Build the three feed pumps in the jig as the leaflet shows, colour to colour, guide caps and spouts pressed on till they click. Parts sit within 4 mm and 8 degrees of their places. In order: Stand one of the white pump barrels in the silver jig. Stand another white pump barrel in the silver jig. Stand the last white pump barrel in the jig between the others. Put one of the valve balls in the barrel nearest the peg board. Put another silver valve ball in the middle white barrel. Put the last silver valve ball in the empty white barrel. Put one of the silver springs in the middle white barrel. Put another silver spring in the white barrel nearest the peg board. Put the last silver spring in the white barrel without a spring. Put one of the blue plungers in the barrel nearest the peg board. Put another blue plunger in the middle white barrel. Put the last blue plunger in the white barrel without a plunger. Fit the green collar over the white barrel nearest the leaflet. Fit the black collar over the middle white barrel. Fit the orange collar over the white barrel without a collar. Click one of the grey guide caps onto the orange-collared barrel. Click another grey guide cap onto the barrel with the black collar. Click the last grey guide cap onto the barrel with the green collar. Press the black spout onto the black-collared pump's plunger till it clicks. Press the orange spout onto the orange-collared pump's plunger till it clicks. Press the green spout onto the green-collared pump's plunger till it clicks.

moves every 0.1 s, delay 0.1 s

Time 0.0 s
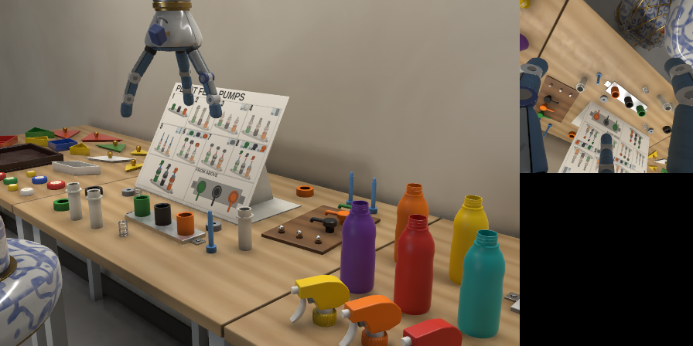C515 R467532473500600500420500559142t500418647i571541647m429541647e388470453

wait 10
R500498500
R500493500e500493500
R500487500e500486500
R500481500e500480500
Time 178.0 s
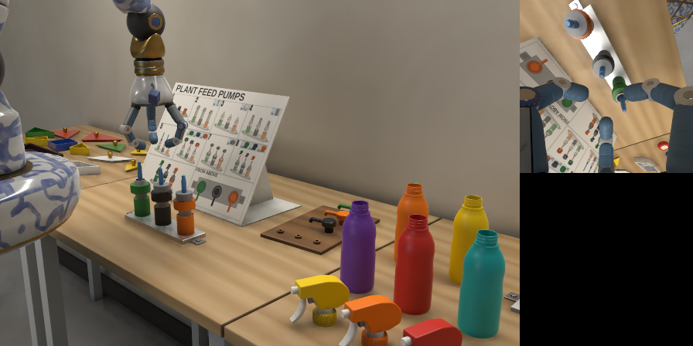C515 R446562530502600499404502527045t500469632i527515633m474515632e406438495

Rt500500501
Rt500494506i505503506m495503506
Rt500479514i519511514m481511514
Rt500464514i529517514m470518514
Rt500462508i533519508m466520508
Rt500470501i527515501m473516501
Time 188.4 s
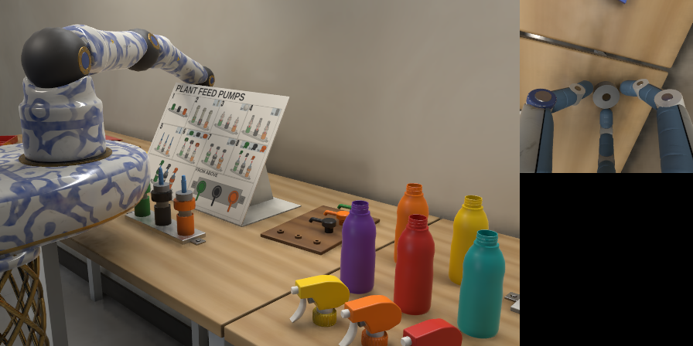C515 R460601657500599516587492548036t500475647i523514647m477513646e431515575

Rt500504500i495497500m504498500
Rt500515494i483490491m516491492
Rt500526485i468482477m531482478
Rt500529483i466480473m534480473
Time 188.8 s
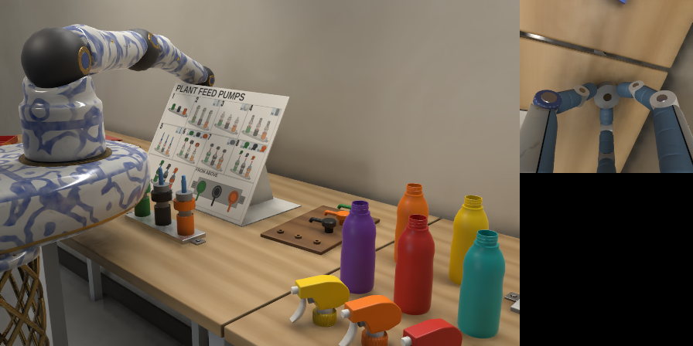C515 R460601658500599517587492548026t500479646i518511646m482511646e431515575

Rt500521489i474485483m526482482
R500496500t500521488i471485480m526480480
R499491500m526479480
R500485500t500519490i473487482m523480483
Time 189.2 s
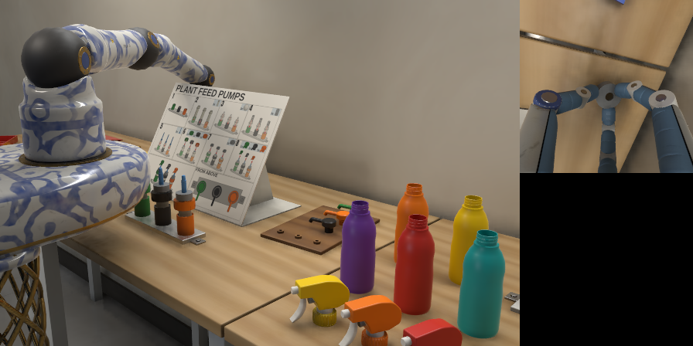C515 R460600658500599517587492548023t500481645i518510646m485513645e431515575

R500484499t500513494i479491488m516483489
R500489499
Ri478491487m517483488
Rt500514493
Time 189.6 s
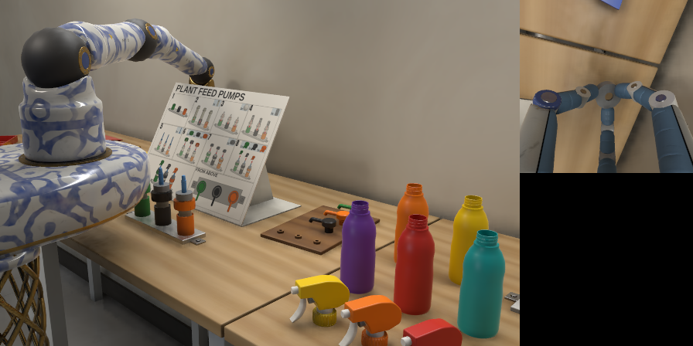C515 R460595657500599517587492548024t500481645i518510646m484511645e430510575

Ri479491488
R501499499
R504500493497501500500
R509500485494500500500e500502500
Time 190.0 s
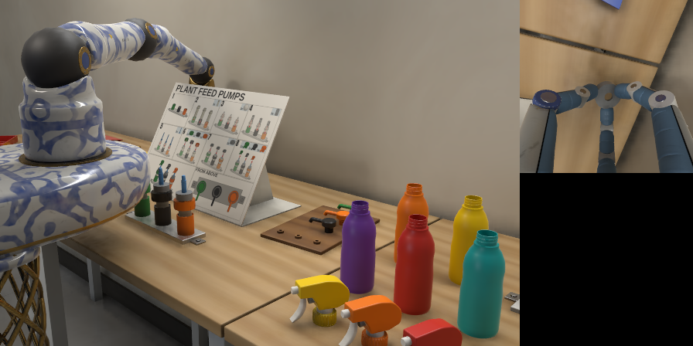C515 R460595657500599516588492548024t500480645i517510646m483511645e430510575

R512501481492500500500e502503499
R512501480492500500500e505502499
R511505481492500500500
R509508483493500500500
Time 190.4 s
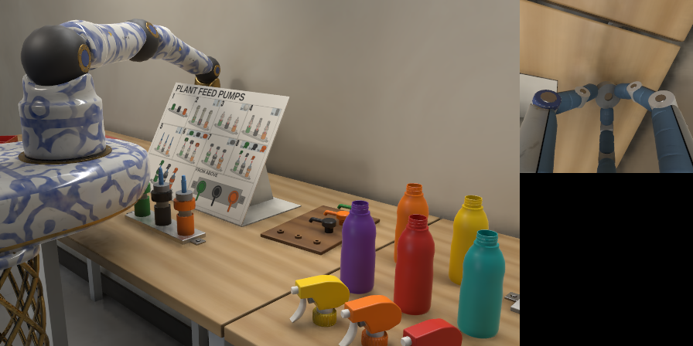C515 R465596649500600505588498548024t500480645i517510646m483511645e431510575

R505509490i479492488m517484488
R502511496498500500500
R500508499
Rt500515493
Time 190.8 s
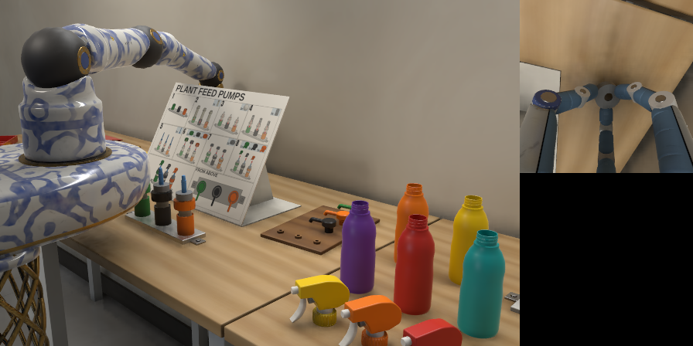C515 R466600645500600500588500548024t500480645i516511646m482510645e433514574

hold
Rt500516492i480485486m522491488
Rt500511495i486488491m516495493
Rt500504499i495496498m506498498
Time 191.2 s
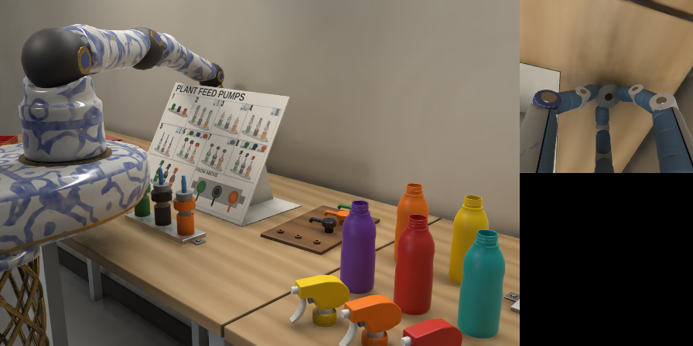C515 R466600645500600500588500548023t500481645i515514646m481505644e434515574

Rt500499500i500501500m499500500
Rt500499500i501501500m499500500
Rt500498500i502502500m499500500
Rt500498500i503502500m498500500
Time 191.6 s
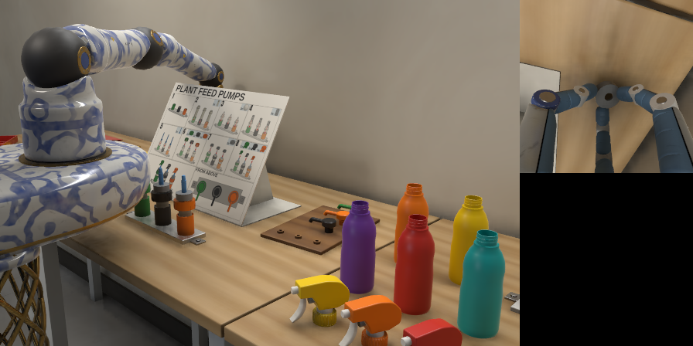C515 R466600645500600500588500548027t500479645i515514646m479506645e434515574

Rt500494500i508503500m495504500
Rt500492501i509502501m494508501
Ri508500501m496508501
hold
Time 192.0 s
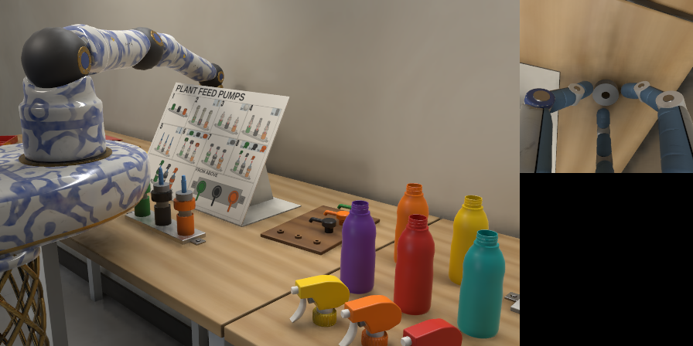C515 R466600645500600500588500548041t500472646i523517646m474511645e434515574

Rm499503501
Rt500499500
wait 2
R500504500
R499507500
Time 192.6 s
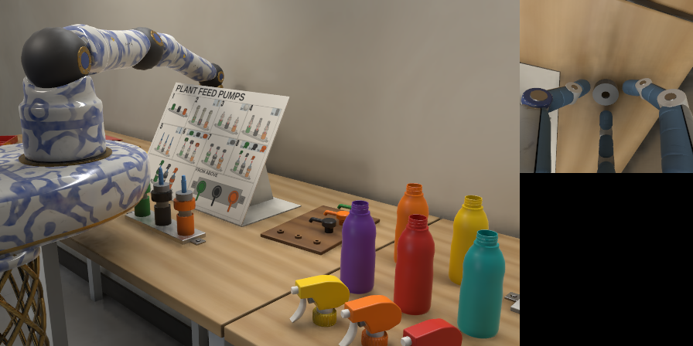C515 R466600645500600500588500548046t500469646i526516647m473515647e434515574

hold
R500502500
hold
hold
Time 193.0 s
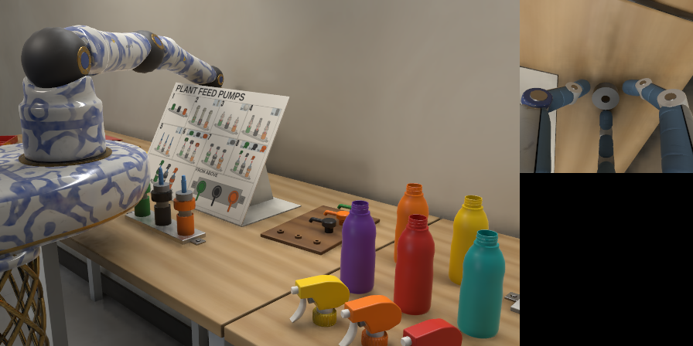C515 R466602645500600500588500548046t500469646i526516647m473515647e434516574

Rt500502500i498498500m503499500
Rt500508500i493495500m507496500
Rt500503499i496497498m505498498
Rt500516494i480488490m520488490
Rt500529485i466480476m535480476
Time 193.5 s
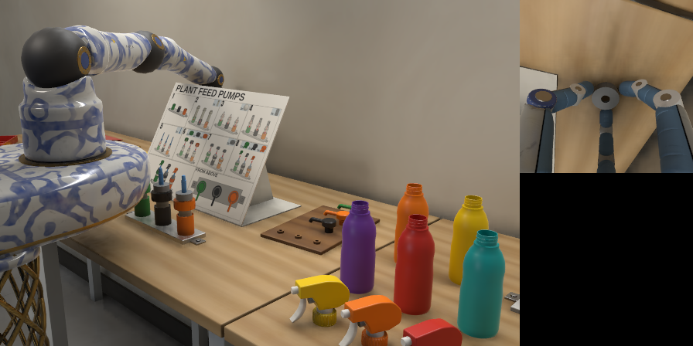C515 R466602645500600500588500548037t500474646i523513647m477513647e434517574

Rt500536477i459476464m541477464
R500499499t500535477i461477465m540478465
R500494499i462477466m539478466
R499488500
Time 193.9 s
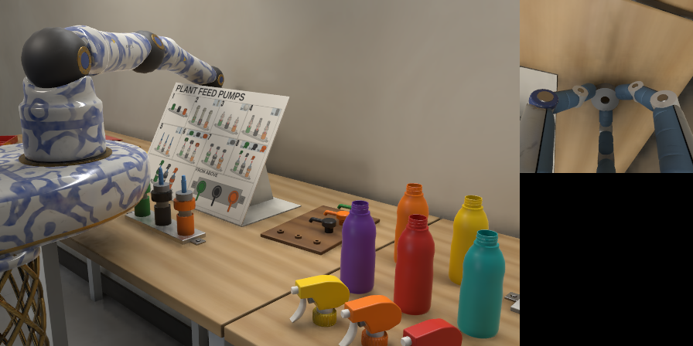C515 R466602645500600500588500548026t500478645i517510644m482510644e434516574

R499484500
R500484500
R500490500
hold
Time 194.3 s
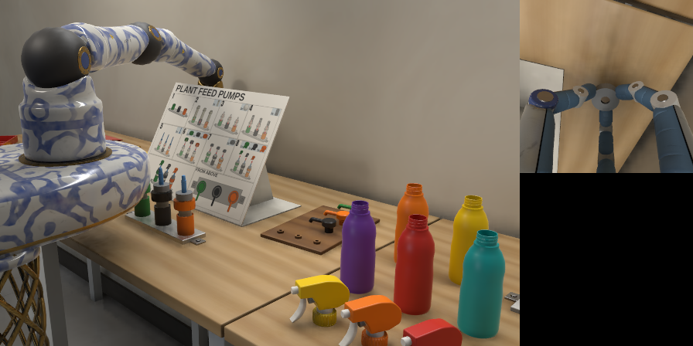C515 R466596645500600500588500548026t500478644i517510644m482510644e433511574

hold
R501486499
R502470498500499500500
R503456496500498500500
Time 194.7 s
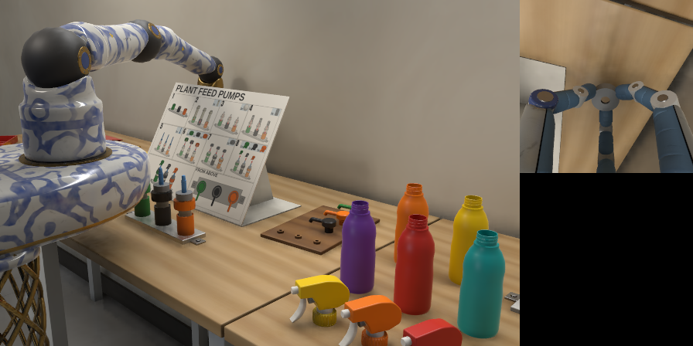C515 R466595645500600500588501548026t500478644i517510644m482510644e432509574

R504449493500498500500
R506446490500498500500
R508445487499498500500
R508446484499498500500
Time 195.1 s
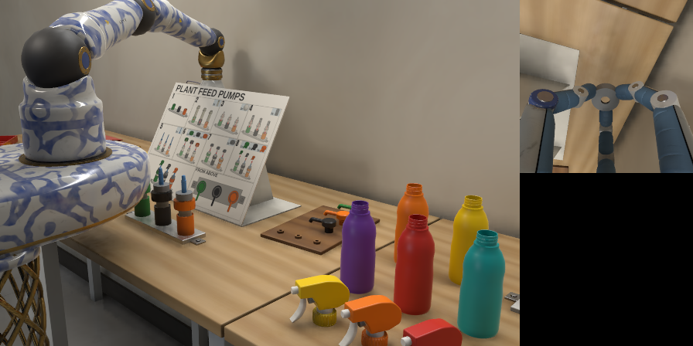C515 R468573642500600501586500550026t500478644i517510644m482510644e430493572

R508448481499497500500
R507449478499497501500e495466485
R507451475499497501500e494467484
R505452470499497500500
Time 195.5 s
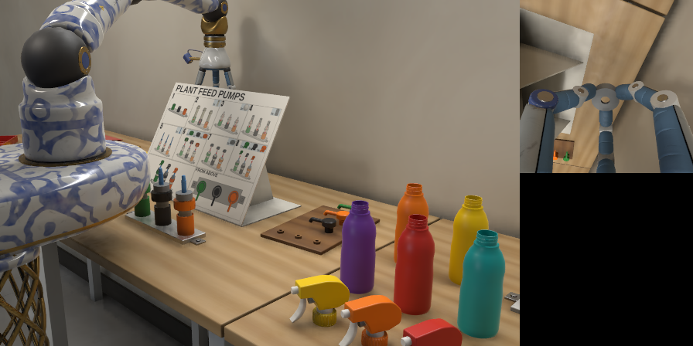C515 R471551634499600500584501554026t500478644i517510644m482510644e429477566

R502456464499497500500
R496464458499497500500
R491474454499497500500m540479466
R486486449499497500500
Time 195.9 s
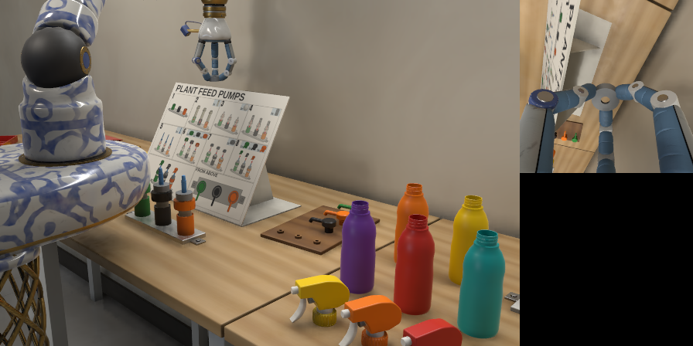C515 R472533620499600500582501557026t500478644i517510644m482510644e424460556

R483497447498497501500
R482508448498497501500
R482516451499497500500
R483523452499497500500e490482469
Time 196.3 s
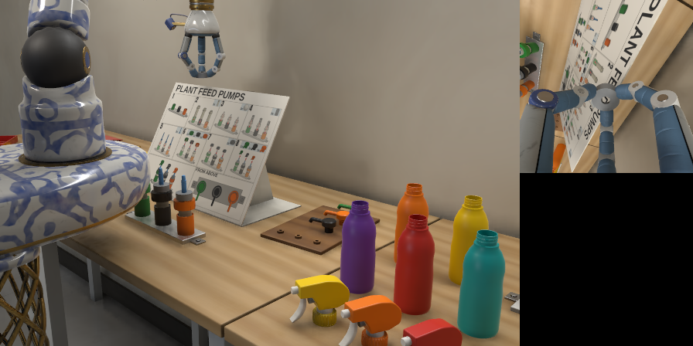C515 R465531598498600500579502561026t500478644i517510644m482511644e417444539

R485528453498497500500
R487532456
R488534458499498501500
R490535459500498501500
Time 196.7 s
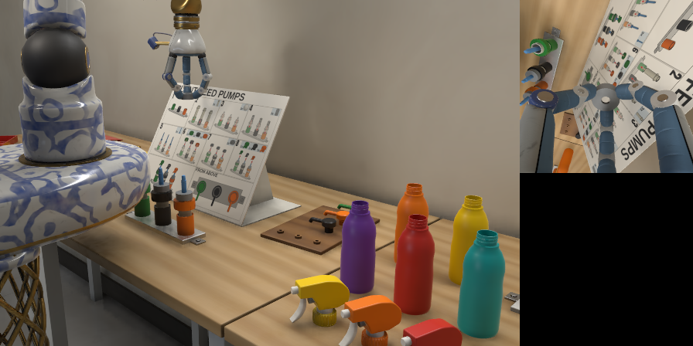C515 R458543578498600499577503564026t500478644i518510644m483511644e414438527

R492536461499498500500
R494531468
R496523478499499500500
R498512488
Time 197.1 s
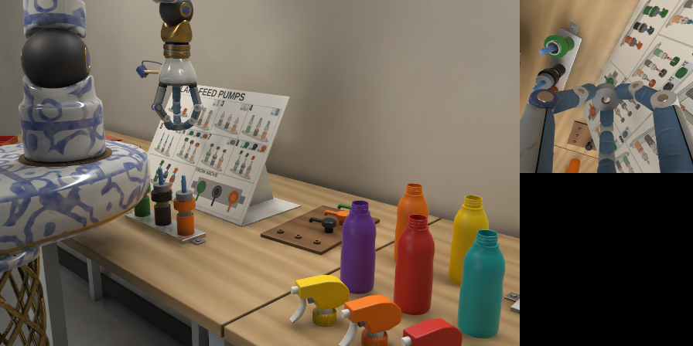C515 R454556564497600498575504566026t500478644i518510644m483511644e416437524

hold
hold
hold
R500500500 B499500500
B490500500
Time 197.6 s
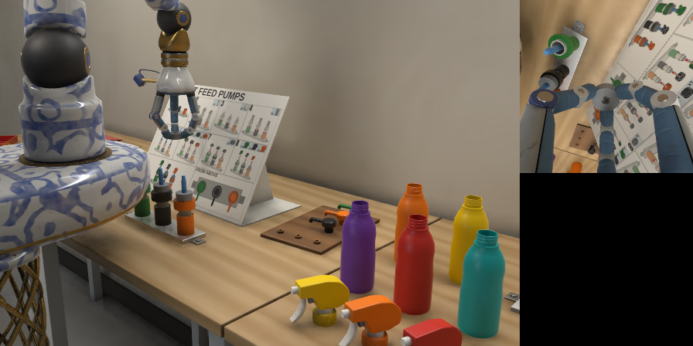C515 R453561560497600498575504566026t500478644i518510644m483511644e416437524

B475500500
B460500500
B453500500
B453500499
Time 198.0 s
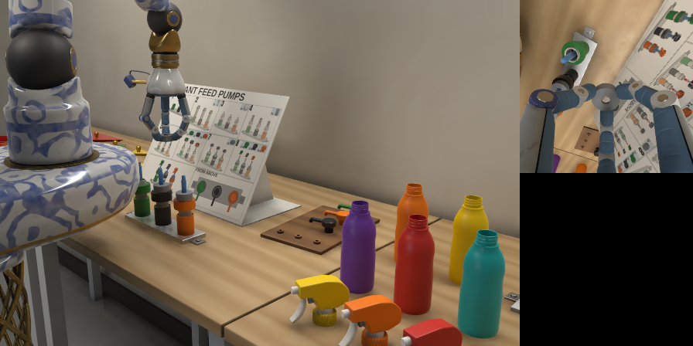C515 R446561553497600497575504566026t500478644i518510644m483511644e410437518

B462500499
B478500500
Ri461478466m538477466
hold
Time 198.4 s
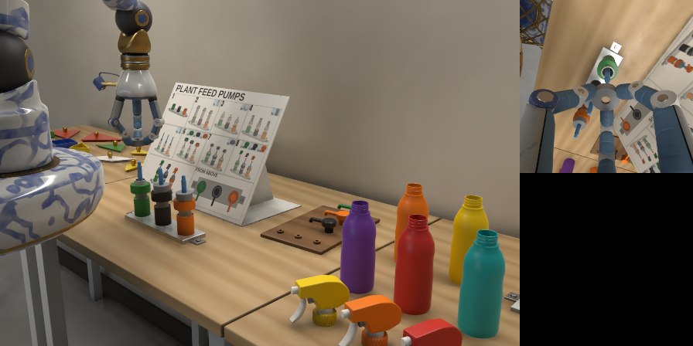C515 R435561542497600498575504566026t500478644i518510644m483511644e398437507

hold
hold
hold
hold
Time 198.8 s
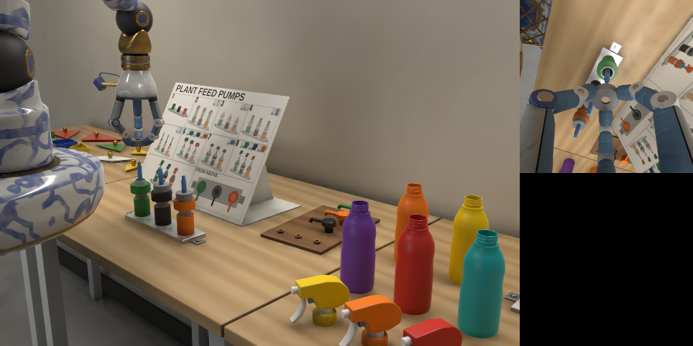C515 R435561542497600498575504566026t500478644i517511644m482510644e398437507

R500510500
R500519500501500500500i463476466m540479466
R500523500
R500521499
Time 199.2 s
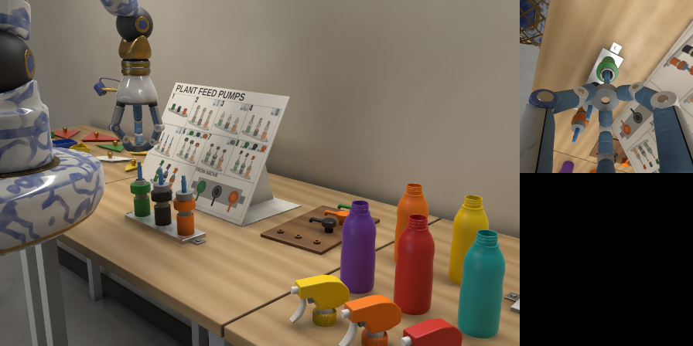C515 R435564542497600498575504566026t500478644i516511644m481509644e399438511

R499517499
R500514500
R500516500
R500520500
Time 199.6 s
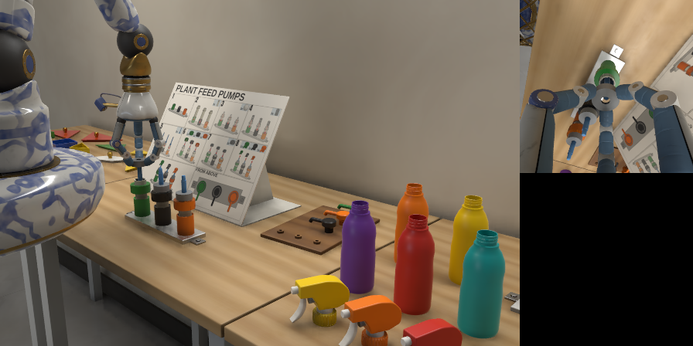C515 R435573542497600498575503566025t500478644i517511644m482510644e402442517

R500519500
R500516500
R500513500
R500512500
